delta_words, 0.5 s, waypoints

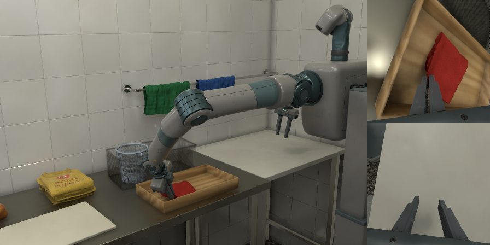R 554 574 2014, -12 98 13, -67 -17 72, 46. L -70 672 1449, 22 81 54, 31 -58 75, 4. Base. Camera 710, -1 24 97, 100 2 0

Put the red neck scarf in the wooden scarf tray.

R right 0 tipaway 0 L left 5 down 10 near 13 ccw 5 open 2 B500500500
